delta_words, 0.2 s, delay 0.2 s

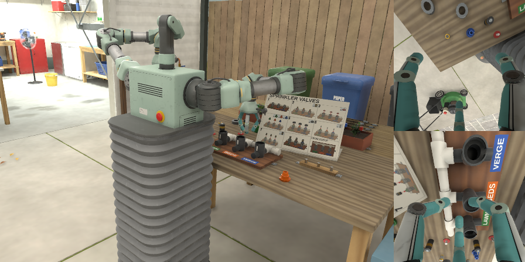R 265 521 1568, -1 100 0, -97 -1 -25, 42, tips 0 -29 146, 25 14 146, -25 14 147. L -196 332 1825, 0 100 0, 74 0 -67, 142, tips 0 82 147, 71 -41 147, -71 -41 147. Base. Camera 644, 1 32 95, 100 -2 0

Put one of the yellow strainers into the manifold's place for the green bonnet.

R left 1 tipaway 0 open 1t500500500i501500501m500500500 L left 2 tipaway 0 B477598599
